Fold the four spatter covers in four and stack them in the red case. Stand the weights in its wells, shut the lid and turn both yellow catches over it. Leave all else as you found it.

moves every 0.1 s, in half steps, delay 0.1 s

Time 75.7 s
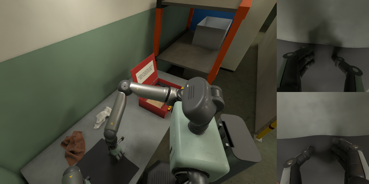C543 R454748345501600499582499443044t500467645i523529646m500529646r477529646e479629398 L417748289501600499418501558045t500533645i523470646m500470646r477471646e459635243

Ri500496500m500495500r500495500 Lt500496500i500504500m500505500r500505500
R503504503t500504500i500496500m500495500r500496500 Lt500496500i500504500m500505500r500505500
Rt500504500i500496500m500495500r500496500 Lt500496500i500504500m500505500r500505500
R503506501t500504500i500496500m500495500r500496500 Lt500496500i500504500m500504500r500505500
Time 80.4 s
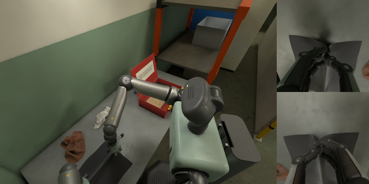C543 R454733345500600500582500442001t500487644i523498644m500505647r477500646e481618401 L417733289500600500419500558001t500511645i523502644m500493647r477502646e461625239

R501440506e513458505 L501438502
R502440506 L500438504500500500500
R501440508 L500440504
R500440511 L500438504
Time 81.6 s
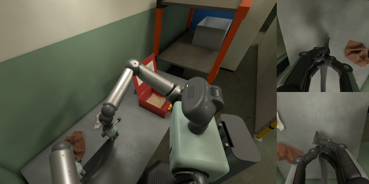C543 R450701357497600502582503442001t500487644i523498644m500505647r477500646e493599413 L413701301498600502419497558001t500511645i523502644m500493647r477502646e463610247

R487482556504500505500 L486480554504500505500
R486484554504500505500 L486484554502500506500
R485492556504500505500 L484490555502500506500
R484496559504500505500 L483496557504500505500
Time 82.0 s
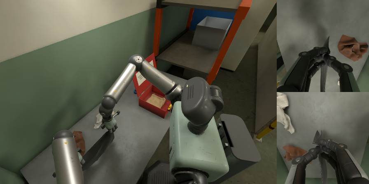C543 R446698369494600504581508442001t500487644i523498644m500505647r477500646e498597418 L410698313494600504419493558001t500511645i523502644m500493647r477502646e462609257

R484500559 L483500557504498505500
R483500557504500505500 L484500555502498506500
R485502552 L485500552502500506500
R487500547504500505500e508502514 L485500547504500505500
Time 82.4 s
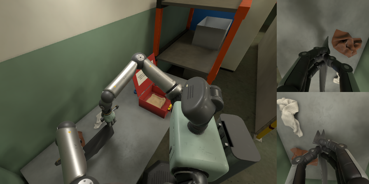C543 R442698382491599507581511443001t500487644i523498644m500505647r477500646e501597424 L406698326491599507419489557001t500511645i523502644m500493647r477502646e461611267

R489500540e507500510 L488500538
R492500527e506500508 L491500525
R497500514501500502500 L497500512501500502500
hold
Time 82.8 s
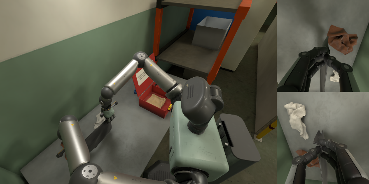C543 R440698390489599508581513443001t500487644i523498644m500505647r477500646e502597426 L403698334490599508419487557001t500511645i523502644m500493647r477502646e461612274

hold
hold
hold
hold
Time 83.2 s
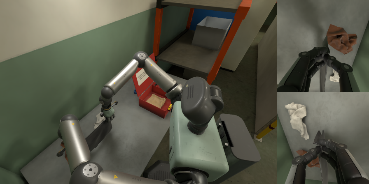C543 R440698390489599508581514443001t500487644i523498644m500505647r477500646e503597426 L403698334489599508419486557001t500511645i523502644m500493647r477502646e461612273

hold
hold
hold
hold
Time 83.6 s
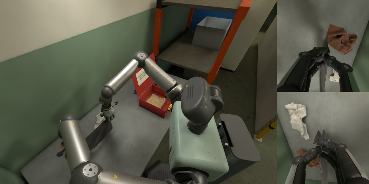C543 R440698390489599508581514443001t500487644i523498644m500505647r477500646e502597426 L403698334489599508419486557001t500511645i523502644m500493647r477502646e461612273

hold
hold
L503500497
R506506498501502502500 L505506496501500502500
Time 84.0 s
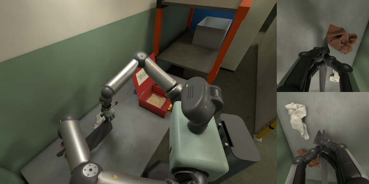C543 R440698390489599508581514443001t500487644i523498644m500505647r477500646e502597426 L403698334489599508419486557001t500511645i523502644m500493647r477502646e461612273

R509514492503502503500 L508516492502500504500
R514522487504500505500 L512524488504500505500
R517530484505500507500 L518530486505500507500
R523532482505500507500 L523532482506500508500
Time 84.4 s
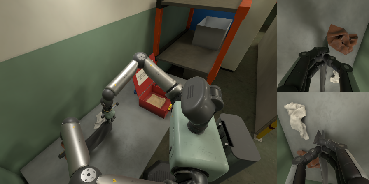C543 R442702388486599510580517443001t500487644i523498644m500505647r477500646e501599426 L405702332487599510419483557001t500511645i523502644m500493647r477502646e460615267

R528534479505500507500 L528536479506500508500
R532534478504500509500 L532534478506500508500
R533534480504500509500 L532532478506500508500e500512454
R533532480506500508500e481522491 L532532478505500507500
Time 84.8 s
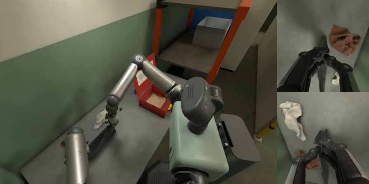C543 R447710384481597514579524444001t500487644i523498644m500505647r477499646e498602425 L410710328480597514421476556001t500511644i523502644m500492647r477502645e459618255

R533532480505500507500e477534492 L532532478505500507500
R531532480505500507500e477532488 L532534478505498507500
R530532479506500508500 L532532478507498506500
R532532478506500508500 L532532478508500508500
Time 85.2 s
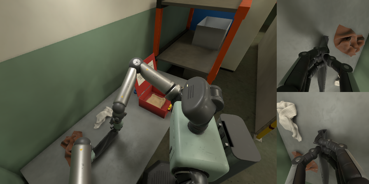C543 R453718380476595518578530445001t500487644i523498644m500505647r477499646e494608422 L417718324475595517422470555001t500511644i523502644m500492647r477502645e460621246

R534532477505500507500 L532532478506500508500
R534532479505500507500 L532534478505500507500
R531532480505500507500 L530532479505500507500
R531534480503500507500 L532532478506500508500
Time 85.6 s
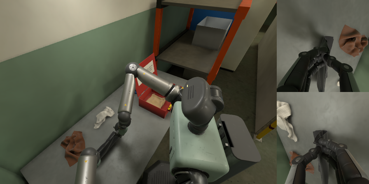C543 R460725375471593522576537446001t500487644i523498644m500505647r477499646e488612414 L423725319470593521424463553001t500511644i523502644m500492647r477502645e461626238

R533534480504500509500 L530532479506500508500
R533534480506500508500e472516434 L533534480505500507500
R533534480505500507500e475516430 L531534480505500507500
R531532480505500507500 L530534479505500507500
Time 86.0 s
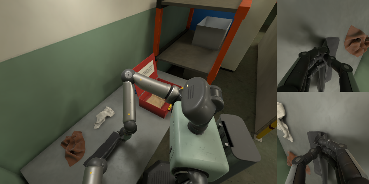C543 R466733370465590525574543448000t500487644i523498644m500505647r477499646e482616401 L429733315465590525426457552001t500511644i523502644m500492647r477502645e463632231

R531534480505500507500 L530534479505500507500
R531534480505500507500 L531532480506500508500
R532532482505500507500e486532426 L531532480506500508500e512524473
R532530482e491526432 L529530481e511522480
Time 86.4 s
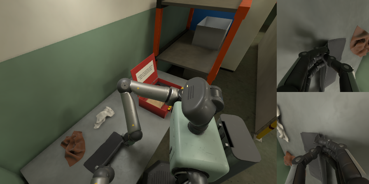C543 R472740366461588528571548449001t500487644i523498644m500505647r477499646e478624386 L436741310460587528429451550001t500511644i523502644m500492647r477502645e466638224

R528526484502500504500e495528452 L527524482e512518482
R523520488 L522520486
R518512492 L517514493
R512506497 L510506498
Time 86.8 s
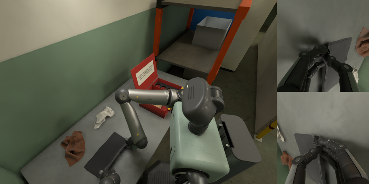C543 R477746362459586530570551450001t500487644i523498644m500505647r477499646e477630377 L441746306459587529429450550001t500511644i523502644m500492647r477502645e467641221

hold
R503500501 L502498499
hold
Lt500487494m500511496
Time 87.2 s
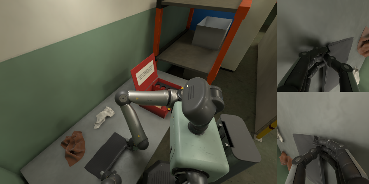C543 R478746362459586530570551450001t500487644i523498644m500505647r477499646e477630377 L441747306459587529429450550001t500511644i523502644m500492647r477502645e467642221

R503498501t500507496i500506501m500497498r500502499 Lt500493496i500494501m500504497r500497499
R503496501499500498500t500496499i500517502m500510499r500515500 L503496501t500506499i500483503m500492499r500485501
Rt500487500i500519502m500514499r500523501 L503494501t500515500i500474503m500485499r500480501
R505496502497502499500t500485502i500524502m500517500r500522501 L503494501t500518501m500483500r500475501
R505494502t500488502i500516501m500515501r500516501 L504494500499500498500t500514502i500485501r500482501
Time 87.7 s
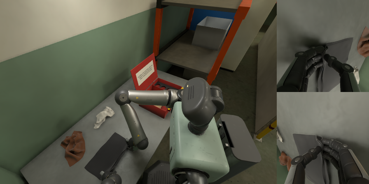C543 R478746362460587529571550450014t500482644i523513646m500514646r477513646e477629378 L441746306459587529429450550015t500517644i523485646m500484646r477489646e468641221

R503494501497500499500 L504494500i500493500m500493500r500490500
R503496501i500503500m500504500 L505494502497500499500t500502500m500498500r500496500
R504496500499500498500t500499500 L505494502497500499500
R505494502499500498500 L503492503
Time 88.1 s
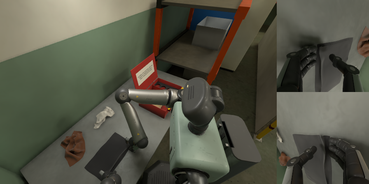C543 R479745362461588528571548449034t500474645i523525646m500525647r477525647e477628380 L442745306460587528429451550034t500527645i523475647m500475647r477475646e467640221

L503494501499500498500
R504496500499500498500 L504494500
hold
hold
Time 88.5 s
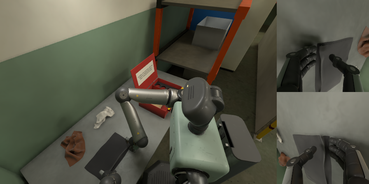C543 R479744362462588528572547449034t500473645i523525646m500525647r477525647e477627381 L442744306461588528428452550034t500526645i523475647m500475647r477475646e467640221

hold
R506500499496500495500 L506500498496500495500
R511500495492500491500 L509500496491500489500
R515502494487500484500 L515502494487502484500
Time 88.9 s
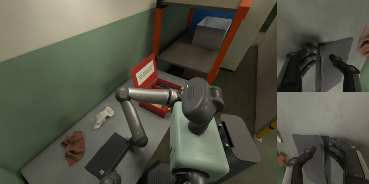C543 R480745361464590526573544448034t500473645i523525646m500525647r477525647e477627385 L443745305463589526427455551034t500526645i523475647m500475647r477475646e466638223

R518502492485498480500 L518504490484502478500
R521502489484498477500 L521502489481500476500
R522502486483500475500 L521500487481500476500
R521494487484500477500 L521494487481500476500
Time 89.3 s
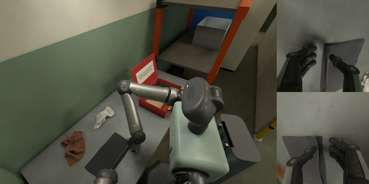C543 R484746358479597515579526444034t500473645i523525646m500525647r477525647e479626399 L447746303478596515421474556034t500526645i523475647m500475647r477475646e463635230

R519484488484500478500 L521482487482500477500
R512470493487498484500e519474550 L516468491487498484500
R504458498491496489500 L510458498493496488500
R488456507495492493500 L502456506495492493500
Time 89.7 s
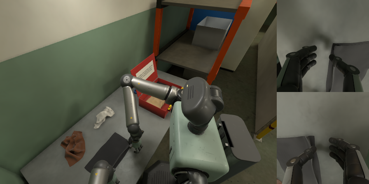C543 R487741356492600504582509443034t500473645i523525646m500525647r477525647e483621410 L451741300493600504418492557034t500526645i523475647m500475647r477475646e462630235

R476460515498490494500 L496460510496490495500
R467462519498488496500 L491462515498488496500e498474520
R465460519498488496500 L491462515498488496500e499474518
R467460520498488496500 L491460515498488496500
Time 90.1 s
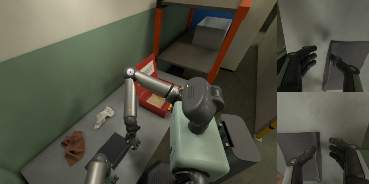C543 R481732359496600502587504450034t500473645i523525646m500525647r477525647e489614417 L449732302496600502414496550034t500526645i523475647m500475647r477475646e461624238

R469460520499488498500 L490460513498488496500
R468462518499488498500 L490460513497488499500
R466462517499488498500 L493462514497488499500
R468464518499490498500 L493464514499488498500
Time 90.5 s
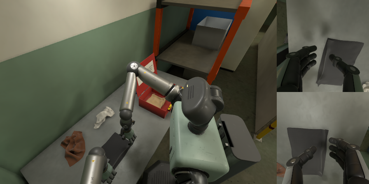C543 R473724363498600500591502458034t500473645i523525646m500525647r477525647e493609422 L447724305498600500409498542034t500526645i523475647m500475647r477475646e461620241

R472468516499490498500 L492466512498490496500
R479474511499492498500e509482501 L495472509499492498500
R484480509499494498500 L497480508499494498500
R493488503 L501490502
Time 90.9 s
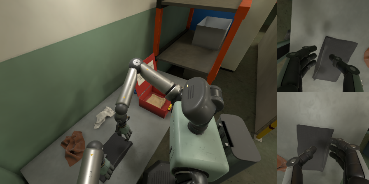C543 R467717366500600499594500465034t500473645i523525646m500525647r477525647e496605423 L445717308500600500406500535034t500526645i523475647m500475647r477475646e462617243

hold
L502498499
hold
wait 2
R504500500
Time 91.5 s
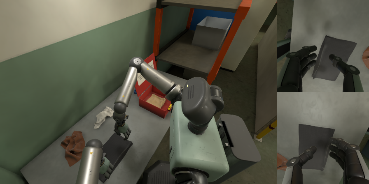C543 R467716367500600499594500465034t500473645i523525646m500525647r477525647e496605423 L445716308501600499406501535034t500526645i523475647m500475647r477475646e462617243

R504500498
R502500499
hold
hold
R493500499500494500500t500498500i500501500m500502500r500501500 L505500502501494502500t500502500i500498500m500498500r500498500
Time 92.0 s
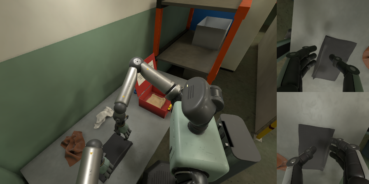C543 R467717367500600499594500465034t500473645i523525646m500525647r477525647e496605423 L445716308501600499406501535034t500526645i523475647m500475647r477475646e462617243

R482502499500486500500t500495500i500505500m500505500r500505500 L508502508501486502500t500506500i500495500m500495500r500495500
R473504498502478499500t500492500i500508500m500509500r500508500 L512504512500478500500t500509500i500491500m500491500r500491500
R465504500502474499500t500489500i500511500m500511500r500511500 L515504515500474500500t500511500i500489500m500489500r500489500
R459504500500470500500t500490500i500509500m500509500r500509500 L516506517500470500500t500509500i500491500m500491500r500491500e497494519
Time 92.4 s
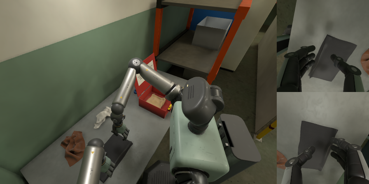C543 R461718367501600500598499480047t500467645i523532647m500532647r477532647e494605420 L447718311500600499402500520048t500533645i523468647m500468647r477468646e461618244

R456506499501468502500m500506500 L516506517500468500500e499484522
R455506497501466502500 L519504518500466500500t500504500e497494523
R455506497500466500500 L519506518500466500500e494508518
R454506498500466500500i500501500e484514477 L519508518501466502500e494514516
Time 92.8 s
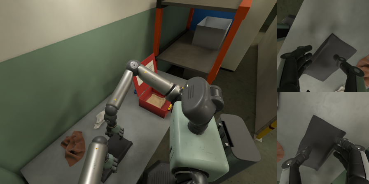C543 R452719366500600500600500502059t500461645i523537646m500537647r477537647e492606416 L450719314500600499400500499059t500539645i523462647m500462647r477462646e461616248

R452506499500466500500e481522482 L519506518501466502500e494512516
R455506497500468500500e481524480 L517506519500466500500
R455506497501468502500e482522479 L518506521502466499500
R459506496501466502500e484522477 L518508521502466499500
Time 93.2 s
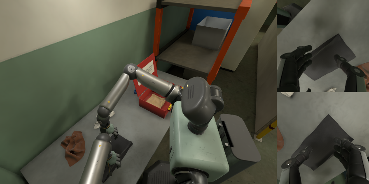C543 R440721366501600500595499530060t500460645i523538646m500538647r477537647e487610411 L454721319500600500405500469060t500539645i523462647m500462647r477462646e459620252

R464508492500466500500e484520472 L515508520500468500500
R472514486500468500500 L510512524501468502500
R480516483500468500500 L507516527503466501500
R484516477500466500500e482524468 L507518527502466499500
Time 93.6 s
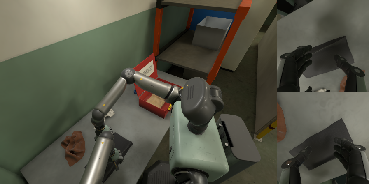C543 R433724364501600500585499553060t500460645i523538646m500538647r477537647e484614404 L456724324499600501416500446060t500539645i523462647m500462647r477462646e458623257

R485518476499466498500e484528472 L505518528502468499500
R486520478499468498500e486522467 L504518529503468501500
R485518476500468500500e487520464 L505520528503466501500
R487520475500466500500e487528469 L505520528502466499500
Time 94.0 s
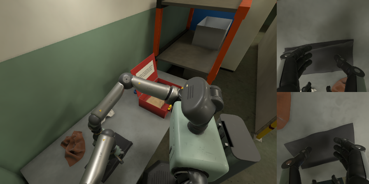C543 R430728359502600501571498571060t500460645i523538646m500538647r477537647e481617399 L456728330499600501429501429060t500539645i523462647m500462647r477462646e457627261

R488522477499466498500e487532471 L505522526502468499500
R491532484499476498500 L504530520501476502500
R495540489500486500500 L504540514501484502500
R499546494e492546491 L503546507
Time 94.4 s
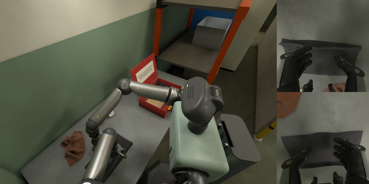C543 R427736355503600501553498585060t500460645i523538646m500538647r477537647e478625392 L457736335499600502447501415060t500539645i523462647m500462647r477462646e456634267

R501546497e493554499 L503546503
R502540499 L502540499
R502530499 L500528500
R502514499 L502516499
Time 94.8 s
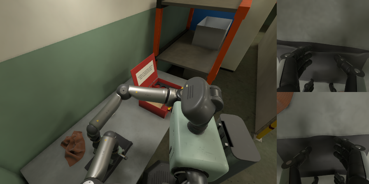C543 R426745354503600501553498585060t500460645i523538646m500538647r477537647e477633391 L457745335499600502447501415060t500539645i523462647m500462647r477462646e456640269

hold
hold
R503498501
hold
R503502501500498500500 L502500499
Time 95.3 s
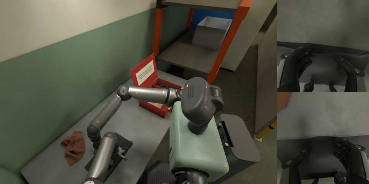C543 R426745354503600501553498585060t500460645i523538646m500538647r477537647e477634391 L457745335498600502447501415060t500539645i523462647m500462647r477462646e456640269

R502504499 L502504499
R502506499 L503506501
R502506499 L503504501
R504504500 L502504499
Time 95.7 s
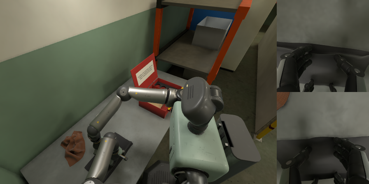C543 R426747354503600501552498585060t500460645i523538646m500538647r477537647e477635391 L457746335498600502447501415060t500539645i523462647m500462647r477462646e456641269

R504504500 L502506499
R503506501 L503506501
R502506499 L503504501
R503508501 L502504499
